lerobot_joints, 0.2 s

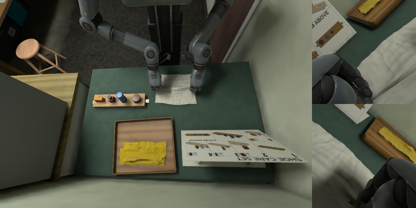R joints 0 32 -79 103 -34 -65 87, 294 -13 25, 1 0 -100, 99 11 1, 0, tips 14 40 123, 23 45 123, 6 48 124, -13 47 121. L joints -39 30 -35 112 -32 -35 55, 287 190 25, 1 0 -100, -100 3 -1, 0, tips 18 -41 121, 24 -55 123, 6 -49 125, -13 -50 121. Torso joints 832. Base. Camera 665 101 827, -30 -14 -94, -10 99 -12
{"right_j1.pos": -0.3, "right_j2.pos": 32.1, "right_j3.pos": -78.5, "right_j4.pos": 103.5, "right_j5.pos": -33.6, "right_j6.pos": -64.7, "right_j7.pos": 87.1, "right_grip.pos": 0, "right_thumb_x.pos": 14.0, "right_thumb_y.pos": 40.0, "right_thumb_z.pos": 123.1, "right_index_x.pos": 23.3, "right_index_y.pos": 44.8, "right_index_z.pos": 122.8, "right_middle_x.pos": 5.6, "right_middle_y.pos": 48.4, "right_middle_z.pos": 123.6, "right_ring_x.pos": -12.6, "right_ring_y.pos": 47.4, "right_ring_z.pos": 120.6, "left_j1.pos": -38.6, "left_j2.pos": 30.1, "left_j3.pos": -35.5, "left_j4.pos": 112.1, "left_j5.pos": -32.0, "left_j6.pos": -35.5, "left_j7.pos": 55.1, "left_grip.pos": 0, "left_thumb_x.pos": 18.3, "left_thumb_y.pos": -40.9, "left_thumb_z.pos": 121.0, "left_index_x.pos": 24.3, "left_index_y.pos": -55.3, "left_index_z.pos": 122.9, "left_middle_x.pos": 5.6, "left_middle_y.pos": -49.5, "left_middle_z.pos": 124.7, "left_ring_x.pos": -12.8, "left_ring_y.pos": -49.5, "left_ring_z.pos": 121.0, "t1.pos": 832.5, "forward.pos": 0.0, "left.pos": 0.0, "turn_left.pos": 0.0}

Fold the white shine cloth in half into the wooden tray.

{"right_j1.pos": -0.4, "right_j2.pos": 33.0, "right_j3.pos": -78.0, "right_j4.pos": 107.2, "right_j5.pos": -31.9, "right_j6.pos": -66.8, "right_j7.pos": 84.7, "right_grip.pos": 0, "right_thumb_x.pos": 19.3, "right_thumb_y.pos": 57.7, "right_thumb_z.pos": 116.3, "right_index_x.pos": 22.7, "right_index_y.pos": 37.4, "right_index_z.pos": 119.5, "right_middle_x.pos": 5.6, "right_middle_y.pos": 44.6, "right_middle_z.pos": 121.5, "right_ring_x.pos": -12.1, "right_ring_y.pos": 47.3, "right_ring_z.pos": 120.5, "left_j1.pos": -38.5, "left_j2.pos": 32.8, "left_j3.pos": -36.4, "left_j4.pos": 115.8, "left_j5.pos": -30.5, "left_j6.pos": -38.6, "left_j7.pos": 55.2, "left_grip.pos": 0, "left_thumb_x.pos": 19.1, "left_thumb_y.pos": -50.8, "left_thumb_z.pos": 117.2, "left_index_x.pos": 24.4, "left_index_y.pos": -51.2, "left_index_z.pos": 121.5, "left_middle_x.pos": 5.6, "left_middle_y.pos": -43.1, "left_middle_z.pos": 121.7, "left_ring_x.pos": -12.8, "left_ring_y.pos": -49.0, "left_ring_z.pos": 121.0, "t1.pos": 833.3, "forward.pos": 0.2, "left.pos": 0.0, "turn_left.pos": 0.0}
